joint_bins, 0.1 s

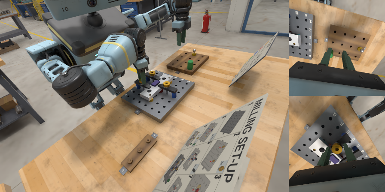R joints 124 11 -82 114 -82 96 -139, 357 18 101, -2 0 -100, -89 45 2, 42. L joints 143 74 -91 125 -71 104 -126, 379 343 168, -1 0 -100, -2 100 0, 34. Torso joints 366. Base. Camera 812 -376 508, -58 49 -65, 73 66 -15

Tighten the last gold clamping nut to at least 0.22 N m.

128 128 128 128 128 128 128 54 128 128 128 128 128 128 128 79 128 128 128 128
